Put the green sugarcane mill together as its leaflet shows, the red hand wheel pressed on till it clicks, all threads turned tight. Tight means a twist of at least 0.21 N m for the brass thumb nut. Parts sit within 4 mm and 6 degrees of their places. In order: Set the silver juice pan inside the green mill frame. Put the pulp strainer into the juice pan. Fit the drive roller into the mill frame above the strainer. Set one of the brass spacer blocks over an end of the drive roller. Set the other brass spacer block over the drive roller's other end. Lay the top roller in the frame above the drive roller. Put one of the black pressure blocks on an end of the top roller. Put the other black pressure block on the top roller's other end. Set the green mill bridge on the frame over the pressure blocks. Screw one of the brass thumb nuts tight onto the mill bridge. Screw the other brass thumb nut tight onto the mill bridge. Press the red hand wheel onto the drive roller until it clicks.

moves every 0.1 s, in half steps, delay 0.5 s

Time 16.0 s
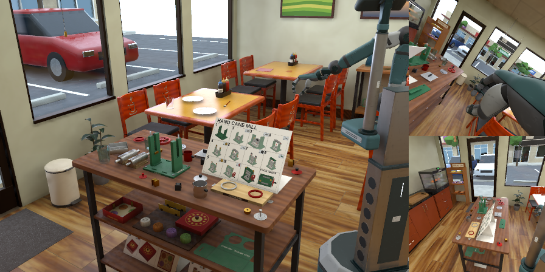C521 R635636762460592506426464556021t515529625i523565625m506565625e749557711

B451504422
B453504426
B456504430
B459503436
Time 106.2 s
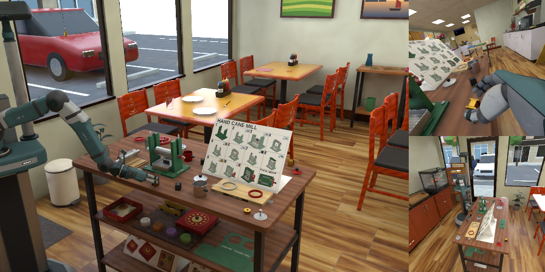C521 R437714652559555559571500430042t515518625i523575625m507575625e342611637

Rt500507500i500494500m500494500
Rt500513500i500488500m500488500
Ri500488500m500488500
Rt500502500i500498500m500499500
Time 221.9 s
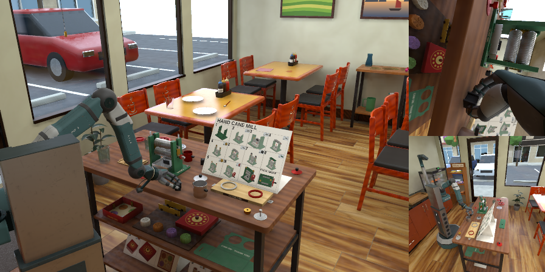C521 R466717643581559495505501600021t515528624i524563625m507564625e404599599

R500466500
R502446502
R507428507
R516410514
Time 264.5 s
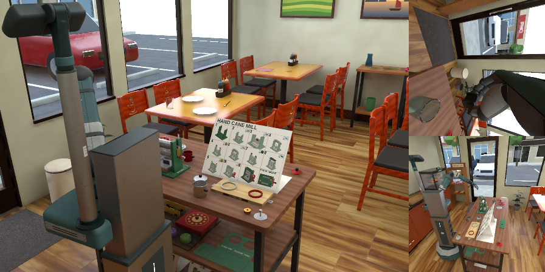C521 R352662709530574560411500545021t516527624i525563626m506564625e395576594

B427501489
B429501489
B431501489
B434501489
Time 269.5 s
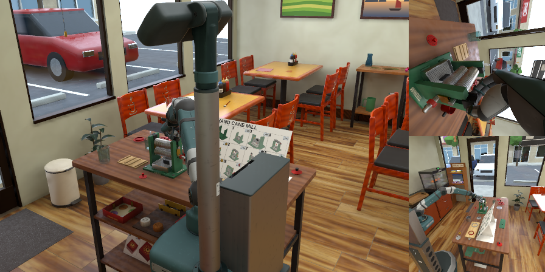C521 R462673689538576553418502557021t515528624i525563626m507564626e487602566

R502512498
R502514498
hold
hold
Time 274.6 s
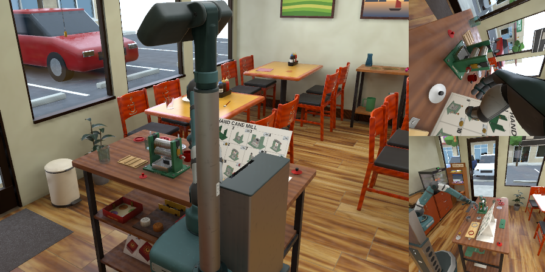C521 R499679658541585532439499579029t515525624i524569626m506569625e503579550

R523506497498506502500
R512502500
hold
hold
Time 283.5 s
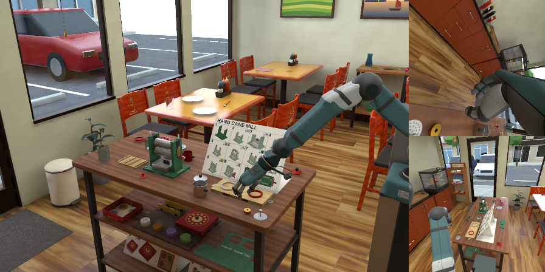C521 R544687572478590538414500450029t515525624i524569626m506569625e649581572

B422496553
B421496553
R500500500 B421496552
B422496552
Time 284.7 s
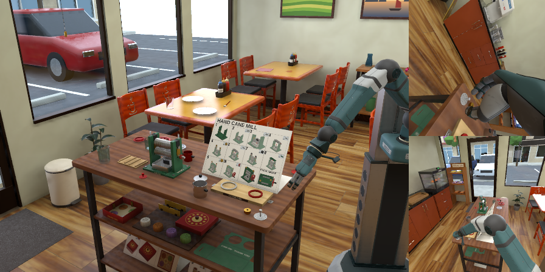C521 R596687589463590524446500416029t515525624i524569626m506569625e689581636

B433497543
B435497543
B437497542
B439497540
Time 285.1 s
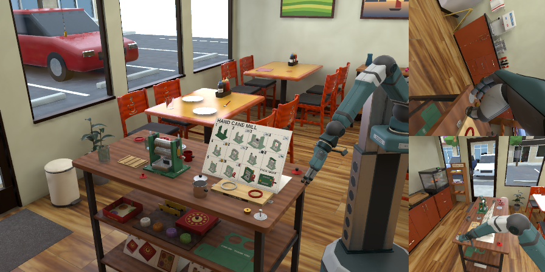C521 R610687600460590518459500409029t515525624i524569626m506569625e696581660

B442498538
B445498536
B448498535
B450498533
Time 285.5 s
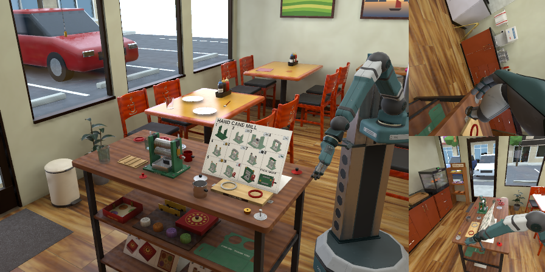C521 R621686612458590513471500404029t515525624i524569626m506569625e698581682

B453498530
B457498528
B460499525
B463499522
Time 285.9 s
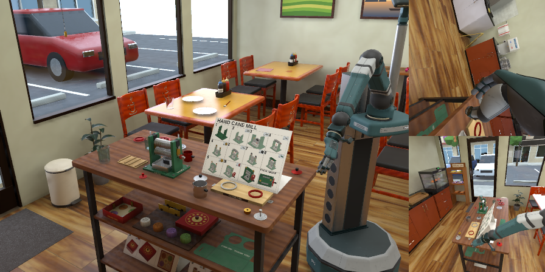C521 R629687623457590508482500402029t515525624i524569626m506569625e698581701

R498500500 B467499521
B471499519
R498502500 B475499515
B478499512
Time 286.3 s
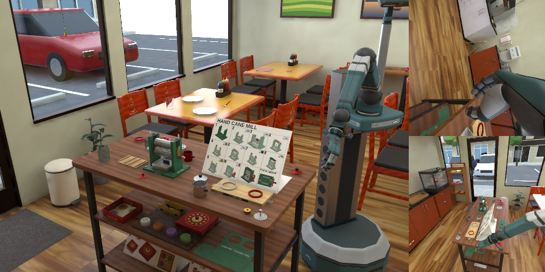C521 R636686632456590504492500400029t515525624i524569626m506569625e696581716

R500500500 B482499510
B486500508
B490500506
B494500505
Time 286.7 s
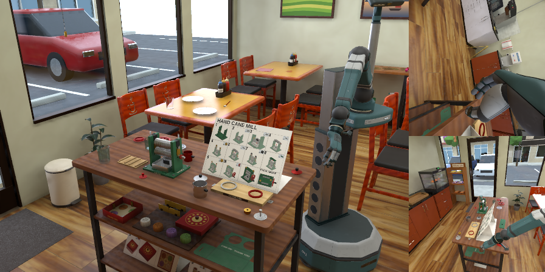C521 R639686638456590501498500400029t515525624i524569626m506569625e694581726

B497500503
hold
hold
hold
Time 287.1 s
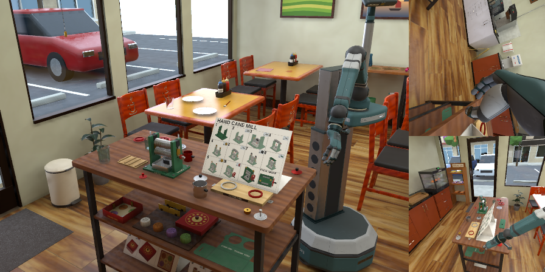C521 R639687643456590500501500400029t515525624i524569626m506569625e692581731

R502500502 B500500500
R503500504
R505500507
R506500513
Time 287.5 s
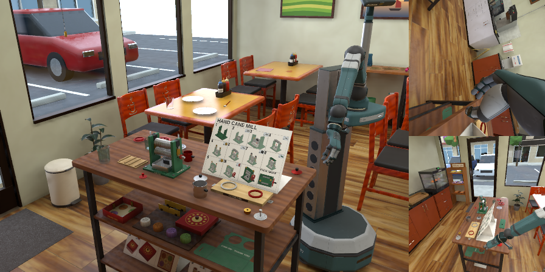C521 R639687643456590500501500400029t515525624i524569626m506569625e692581731

R516498532
R525500558500502500500
R519502581500504500500
R505506596500508500500
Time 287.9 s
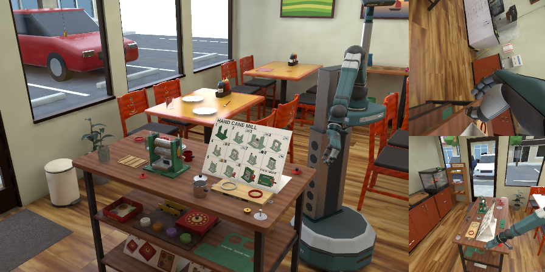C521 R640687644456590500501500400029t515525624i524569626m506569625e692581732

R479510596502512500500
R452512586502516500500
R430512573502520500500
R417512562500520500500
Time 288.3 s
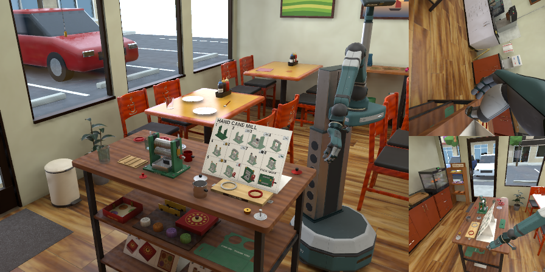C521 R644687653456590500500500400029t515525624i524569626m506569625e695575738

R412512555500520502500
R412512551502518502500
R415512549502516502500
R415510547500516502500
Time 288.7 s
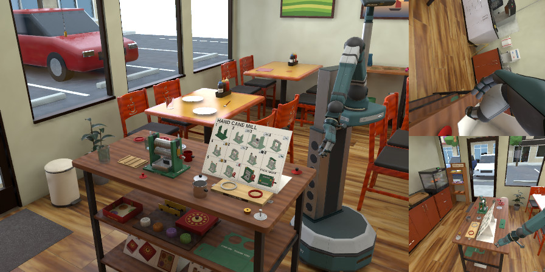C521 R638689672456590504491500400029t515525624i524569626m506569625e692572744

R417512549500518502500
R415512549500518500500
R415512549502516500500
R415512549502516502500
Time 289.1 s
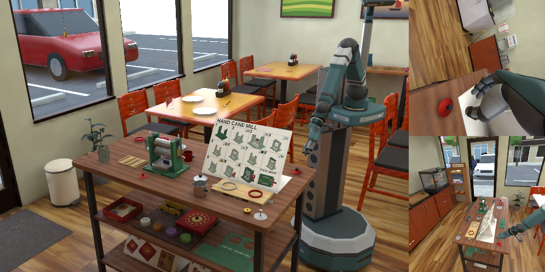C521 R621691683456589510477500403029t515525624i524569626m506569625e685575746

R414510551500516502500
R414512551500514502500
R415512549502514502500
R414512551500514502500
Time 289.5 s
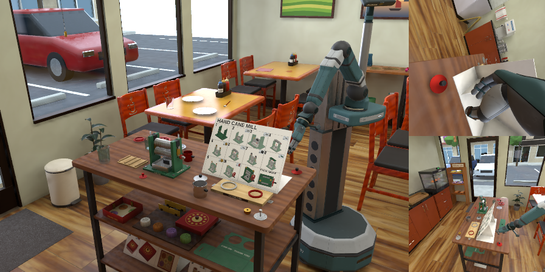C521 R603694693458589516465500406029t515525624i524569626m506569625e676579748

R414510551500514502500
R412510551500512502500
R415512549502512502500
R419512548502512502500
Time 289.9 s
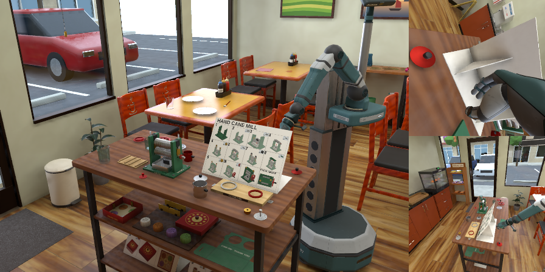C521 R585696703459589521455500411029t515525624i524569626m506569625e667585751

R434510540500510502500
R454506528500506502500
R474502515
R487500508500502502500
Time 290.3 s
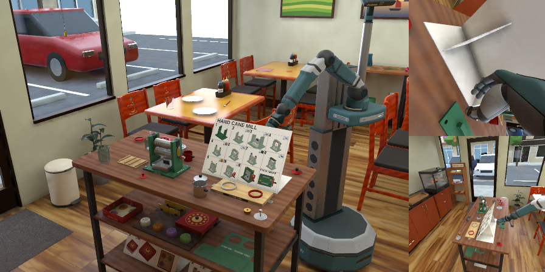C521 R567699714461588526446500416029t515525624i524569626m506569625e658593754

hold
hold
hold
R496512512
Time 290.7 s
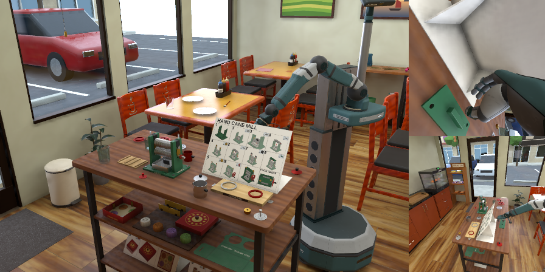C521 R555701721462588528441500419029t515525624i524569626m506569625e653598757

R491524523502502502500
R487536535502502502500
R485542538504502503500
R488546533504502503500
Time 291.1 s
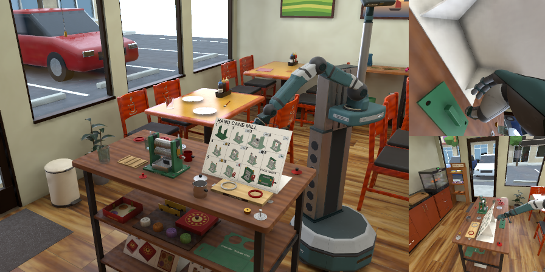C521 R554701721462588528441500420029t515525624i524569626m506569625e653599757

R491542523
R496536512500502502500
R499528506
R500514502
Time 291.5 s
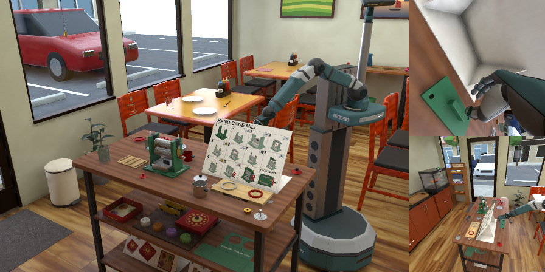C521 R552707727461587530439500420029t515525624i524569626m506569625e650603759

R500506500
hold
R500502500t500504500i500495500m500495500
hold
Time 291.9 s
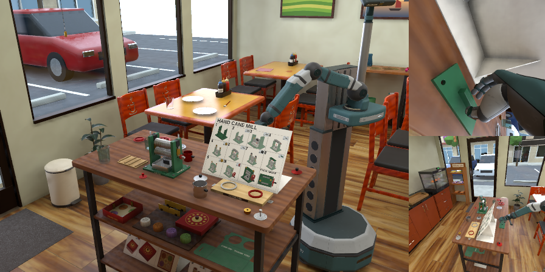C521 R550715731460586531438500421029t515525624i524569626m506569625e647608759

Rt500504500i500495500m500495500
Rt500504500i500494500m500495500
Ri500494500m500495500
Rt500503500i500494500m500495500
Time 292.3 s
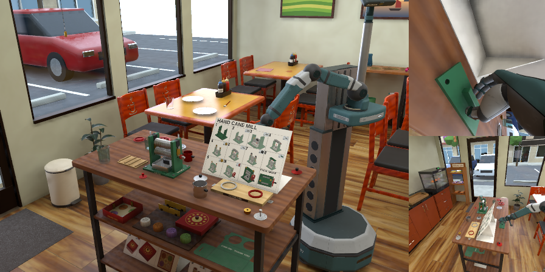C521 R550716731460586531438500421028t515525624i524568625m506569625e647608759

Rt500503500i500494500m500495500
Rt500504500m500497500
Rt499501500i500499499m500500499
Rt500506498i499496498m500497498
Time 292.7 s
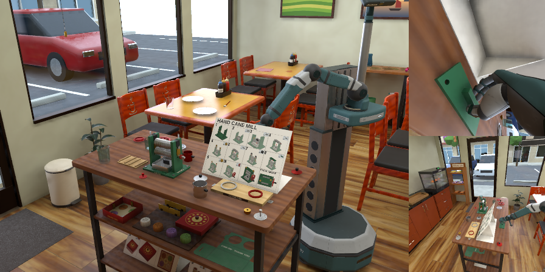C521 R550716731460586531438500421016t516531624i524562626m506562625e647608759

Rt501512496i499492497m500493497
Rt502517494i498489496m499491496
hold
Rt502517494m499492496
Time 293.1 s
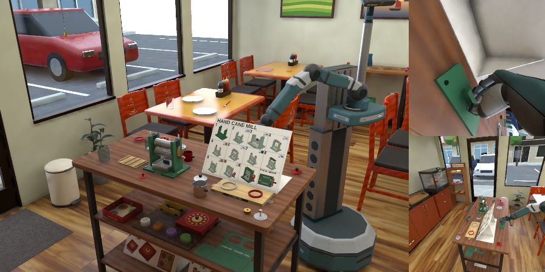C521 R550716731460586531438500421012t516532625i524558626m506559626e647608759

hold
Rm500492497
hold
R500494502
R500478502
R500454500t501514495i499491497m499493497
R504432501t501516495m499492497
R508412497500498500500t501517494i498490496m499492496
R513396496
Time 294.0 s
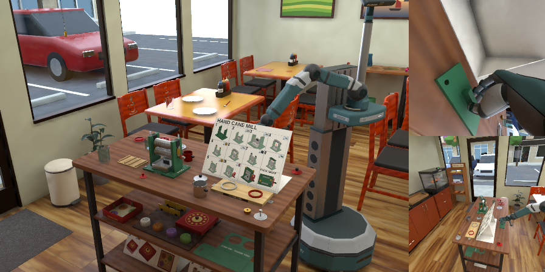C521 R550716731460586531438500421009t515534624i524557625m507558625e647608759

R517390494500498500500i498490497
R521388495
R521388495500498500500
R521386495
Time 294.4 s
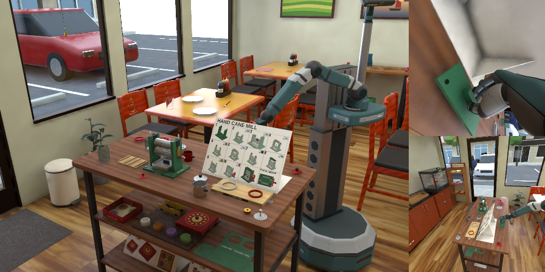C521 R551706731460586531438500421009t516534624i524557625m506558625e651600760

R519386494500498498500
R519388494
R519388494500498500500
R521388495
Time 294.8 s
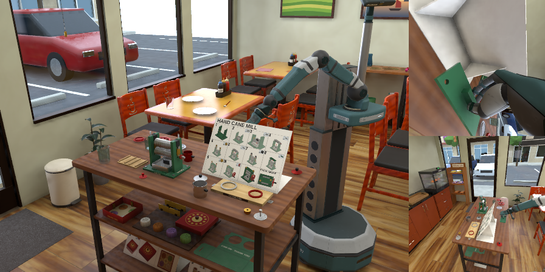C521 R554683730459586531440500420009t516533624i525557626m506557625e661586763

R521388495500498500500
R519390496
R517402496500498500500
R513424496
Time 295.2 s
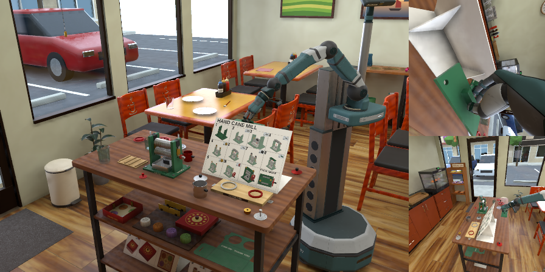C521 R558660728459586530441500419009t516533624i525557626m506557625e671576765

R508450497
R504474499
R502490500
hold
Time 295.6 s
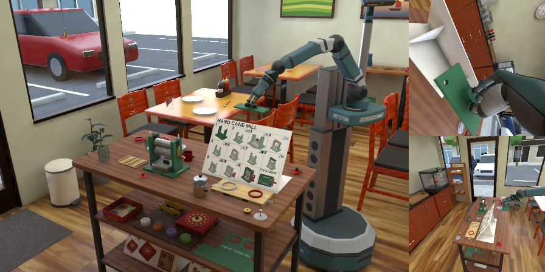C521 R562637727459586529442500419009t516533624i525557626m506557625e680569768

hold
hold
B500500495
B500500482
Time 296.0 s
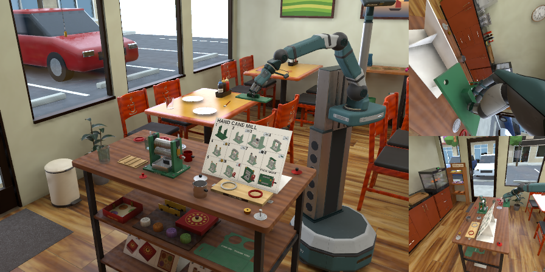C521 R564628727459586529442500418009t516533624i525557626m506557625e682568768

R500498502 B500500463
B500500448
R500498502 B500500440
B500500441
R502498500t502517494i497490496m500493497 B500500450
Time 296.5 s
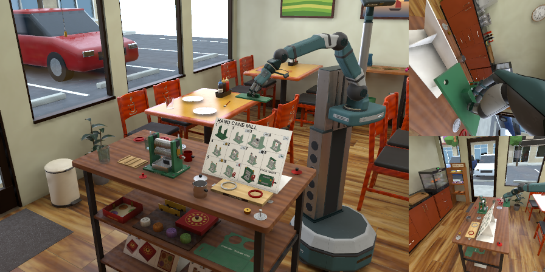C521 R563628728459586529442500419009t516533624i525557626m506557625e681568769

B500500466
B500500485
R503498496 B505500497
B515500502
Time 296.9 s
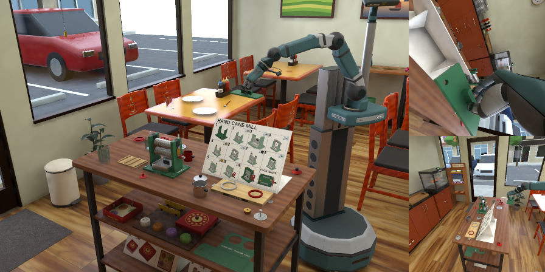C521 R555628752464586535430500429009t516533624i525557626m506557625e677568775

B527500502
B538500501
B547500501
B555500501
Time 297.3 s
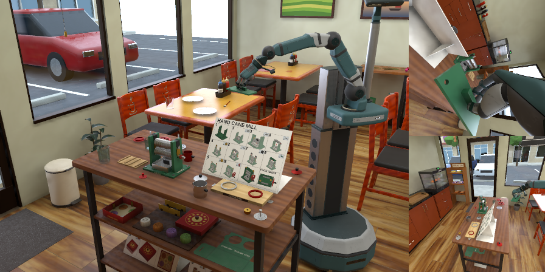C521 R551628766467586538424500435009t516533624i524557626m507557625e676568776

B561500500
B566500500
B568500500
B568500500
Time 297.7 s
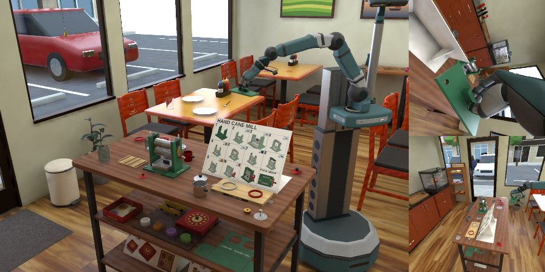C521 R555628753467586538424500435009t516533624i524557626m507557625e680568762

B567500500
B564500500
B559500500
B552500500
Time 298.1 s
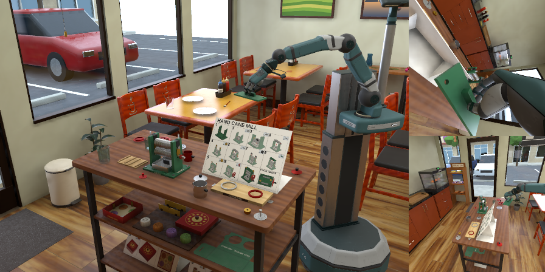C521 R562628727467586538424500435009t516533624i524557626m507557625e687568736

B543500500
B533500500
B522500500
B511500500
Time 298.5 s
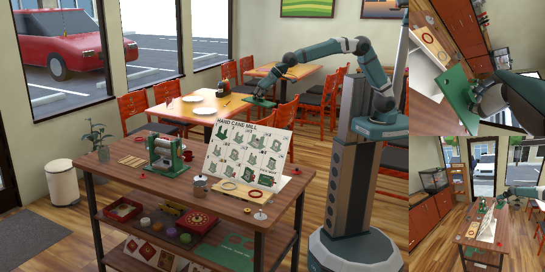C521 R570628700467586538424500435009t516533624i524557626m507557625e695568710

B505500496
B507500488
B514500476
R503496496 B521499465
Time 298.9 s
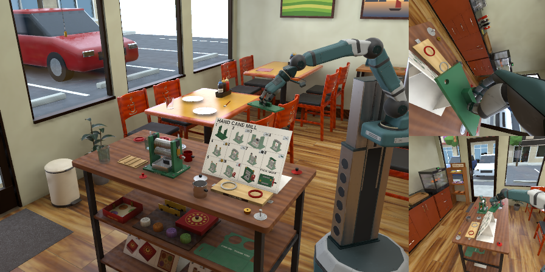C521 R575628684467586538424500435009t516533624i524557626m507557625e699568695

B528499455
R500498502 B534499447
R500498500 B539498438
B543497430
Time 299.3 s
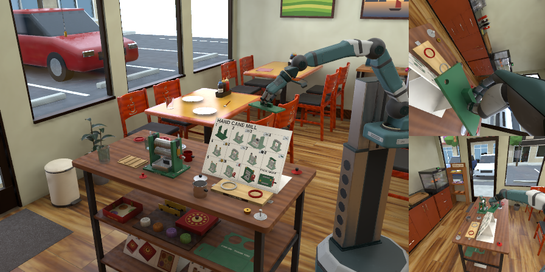C521 R575628685468586539423500436009t516533624i524557626m507557625e700568693

B546497426
R500498502 B549497423
B550496420
B550496419
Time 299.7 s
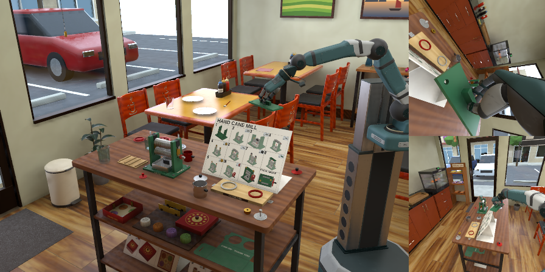C521 R575628695473586543415500448009t516533624i524557626m507558625e699568686

B550496421
B549496424
B546497428
B542497435
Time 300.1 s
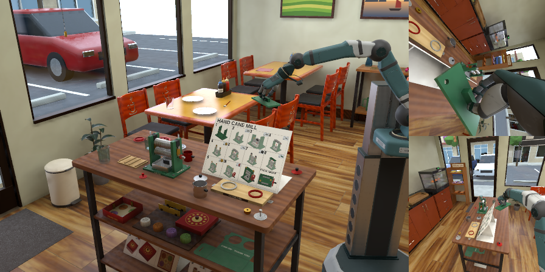C521 R579628713484586548405500468009t516533624i524557626m507558625e697568675

B537498441
R502498500 B532498449
B527498458
R500498500 B520499468
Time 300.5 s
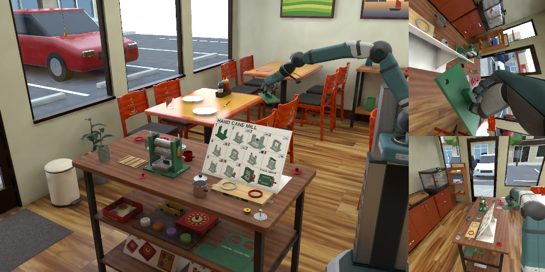C521 R586628729496586551400500491009t516533624i524557626m507558625e693568665

R500498500 B513499480
R500498500 B506499490
B504499497
B508499500
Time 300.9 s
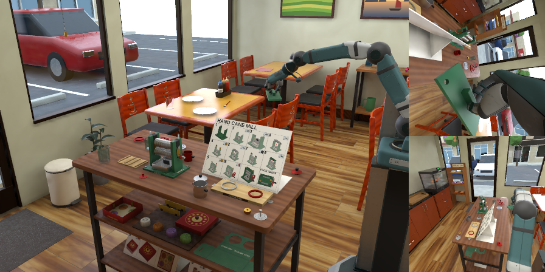C521 R594628739504586551400500508009t516533624i524557626m507558625e689568659

R500498498 B516499500
B524499501
B531499503
B537500504
